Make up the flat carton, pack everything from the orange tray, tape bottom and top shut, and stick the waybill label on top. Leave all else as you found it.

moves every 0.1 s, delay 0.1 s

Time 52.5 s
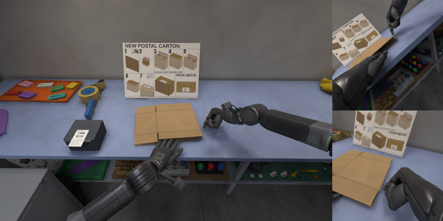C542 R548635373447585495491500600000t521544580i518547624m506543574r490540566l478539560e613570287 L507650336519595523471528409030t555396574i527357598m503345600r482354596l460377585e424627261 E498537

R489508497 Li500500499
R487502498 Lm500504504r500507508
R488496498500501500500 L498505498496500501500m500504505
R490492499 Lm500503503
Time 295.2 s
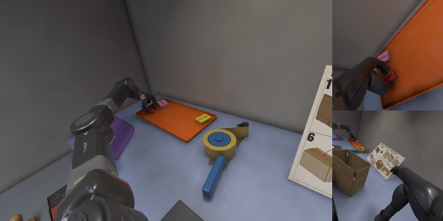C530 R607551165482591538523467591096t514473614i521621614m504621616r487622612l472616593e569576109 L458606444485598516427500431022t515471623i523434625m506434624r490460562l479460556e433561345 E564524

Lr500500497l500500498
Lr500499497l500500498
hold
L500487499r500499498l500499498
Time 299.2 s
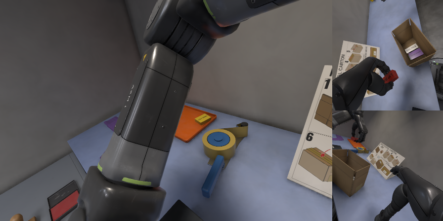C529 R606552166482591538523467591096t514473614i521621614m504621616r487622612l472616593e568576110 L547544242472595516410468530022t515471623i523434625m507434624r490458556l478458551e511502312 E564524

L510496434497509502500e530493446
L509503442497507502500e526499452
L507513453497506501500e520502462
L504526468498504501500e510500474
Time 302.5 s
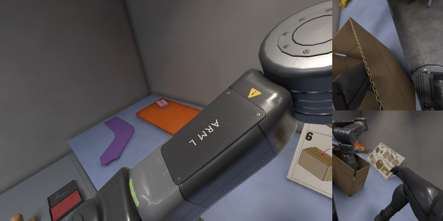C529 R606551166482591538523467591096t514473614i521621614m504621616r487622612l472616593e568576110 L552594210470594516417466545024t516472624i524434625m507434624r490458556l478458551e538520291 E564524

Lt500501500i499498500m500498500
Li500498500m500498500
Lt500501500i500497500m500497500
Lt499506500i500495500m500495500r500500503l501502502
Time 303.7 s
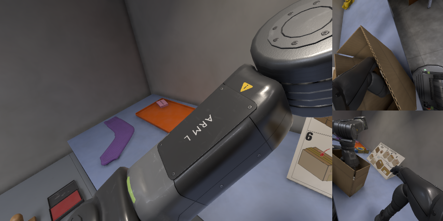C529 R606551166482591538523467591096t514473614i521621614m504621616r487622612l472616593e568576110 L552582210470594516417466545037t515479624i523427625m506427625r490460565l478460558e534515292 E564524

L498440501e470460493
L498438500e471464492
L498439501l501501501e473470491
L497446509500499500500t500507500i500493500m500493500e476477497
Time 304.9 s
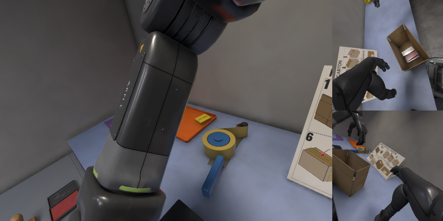C529 R606551166482591538523467591096t514473614i521621614m504621616r487622612l472616593e568576110 L546545248471594520410466527064t515492624i523414625m506413625r490460566l479461560e503503320 E564524

L485507572506491498500e461518541
L485508572506490498500e458520537
L484509572506490499500e458524534
L483510572507491499500e458528531
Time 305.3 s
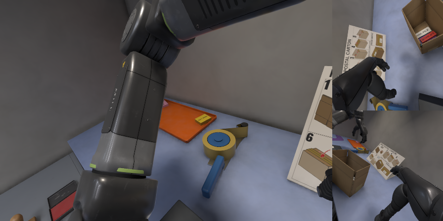C529 R607552166482591538523467591096t514473614i521621614m504621616r487622612l472616593e568577110 L540549281470593523406467510064t515492624i523414625m506413625r490460566l479461560e486512336 E564524

L482510571507491498500e457530528
L480510570506491498500e457533524
L479512570506491498500e457535520
L479513571507491498500e458537516
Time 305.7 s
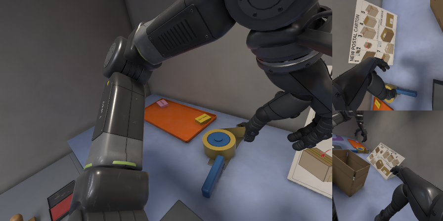C530 R607551166482591538523467591096t514473614i521621614m504621616r487622612l472616593e568577109 L534552306470592526405469497064t515492624i523414625m506413625r490460566l479461560e469525346 E564524

L478514570507490498500e459537512
L477514569506490498500e460538508
L475515569506491498500e461538504
L475516568506491498500
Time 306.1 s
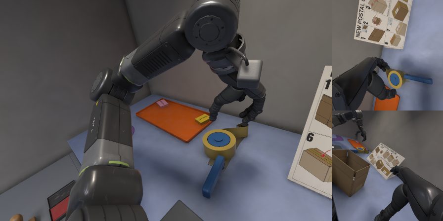C530 R607552166482591538523467591096t514473614i521621614m504621616r487622612l472616593e568577109 L524559337468590529406473481064t515492624i523414625m506413625r490460566l479461560e452540350 E564524

L474516568507491498500
L473516568507490498500
L472515567507490498500
L471515566506491498500
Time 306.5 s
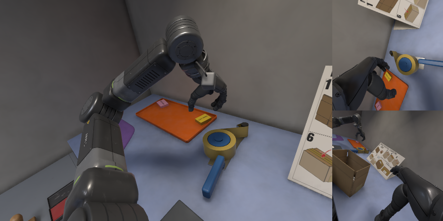C530 R607551166482591538523467591096t514473614i521621614m504621616r487622612l472616593e568577109 L514566364467589531409478466064t515492624i523414625m506413625r490460566l479461560e440554348 E564524

L469515567507491498500
L469515566507491498500
L468515566507491498500
L467515565507491498500e489513493
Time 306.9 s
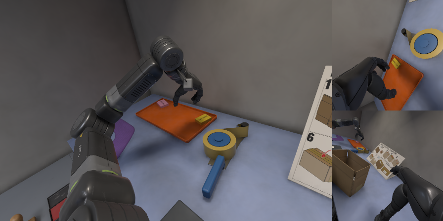C530 R607551166482591538523467591096t514473614i521621614m504621616r487622612l472616593e569577109 L502572391465588533413483453064t515492624i523414625m506413625r490460566l479461560e432561345 E564524

L466515565507491499500e493511495
L466515564507491498500e496508496
L465515564507491498500e498504498
L464515563507490498500
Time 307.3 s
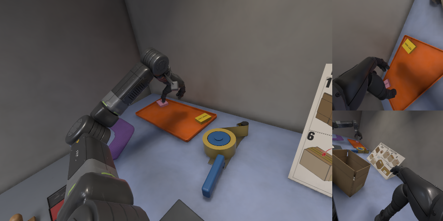C530 R607551165482591538523467591096t514473614i521621614m504621616r487622612l472616593e568576109 L490578413463586535419489443064t515492624i523414625m506413625r490460566l479461560e429564343 E564524

L463515564507490498500
L464515564507491498500
L464514563507491499500
L469515555506492499500
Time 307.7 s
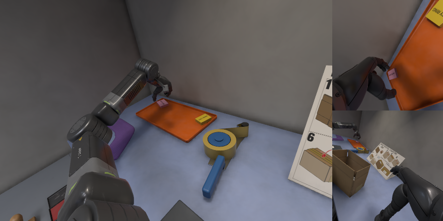C530 R607551165482591538523467591096t514473614i521621614m504621616r487622612l472616593e569577109 L475585439461585536427495432064t515492624i523414625m506413625r490460566l479461560e434561346 E564524

L478517540505494499500
L487514524504497499500
L495507511503499500500
L499500503
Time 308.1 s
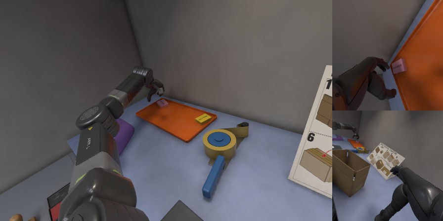C530 R607551165482591538523467591096t514473614i521621614m504621616r487622612l472616593e569576109 L467592453459584537432500426064t515492624i523414625m506413625r490460566l479461560e439558348 E564524

hold
hold
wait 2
L500498498
L500497498
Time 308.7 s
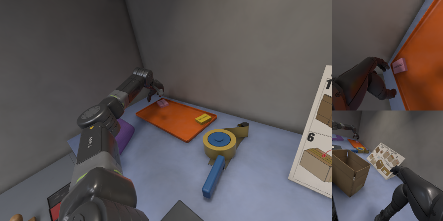C530 R607551165482591538523467591096t514473614i521621614m504621616r487622612l472616593e569576109 L467592454459583538432500427064t515492624i523414625m506413625r490460566l479461560e439558348 E564524

L500497498
hold
hold
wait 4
L501509500
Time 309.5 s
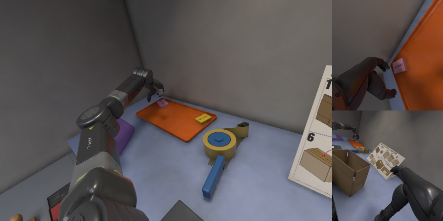C530 R607551165482591538523467591096t514473614i521621614m504621616r487622612l472616593e569576109 L467591453459583538432500427064t515492624i523414625m506413625r490460566l479461560e439558348 E564524

L501520501
L501523501
L501518500
L501513499
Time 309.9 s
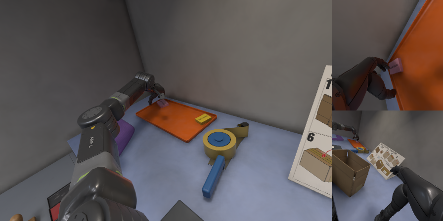C530 R607551165482591538523467591096t514473614i521621614m504621616r487622612l472616593e569576109 L468600454459583538432500427064t515492624i523414625m506413625r490460566l479461560e439559348 E564524

L500510497
L501505489499500499500
L503502479498500498500
L504502473497500497500t500500501
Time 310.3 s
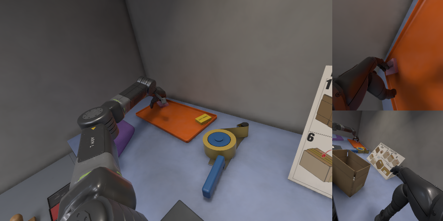C530 R607551166482591538523467591096t514473614i521621614m504621616r487622612l472616593e569576109 L469602452460584538432501427064t515492624i522412625m506413625r490460566l479461560e435561347 E564524

L504501471496500497500i503502501e480514489
L504501472496500498500e483514489
L505501472496500498500e485515490
L505501472496500498500i502503500e485513489
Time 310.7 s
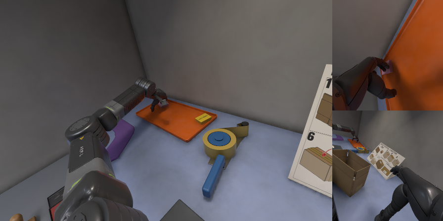C530 R607551165482591538523467591096t514473614i521621614m504621616r487622612l472616593e568576109 L470602440464586535432501427064t515493625i524413626m506413625r490460566l479461560e427566342 E564524

L505499472496501497500i500500499e486510490
L505498472497500497500i499499500e487510490
L505499472497500497500i499499500
L505499472497500497500
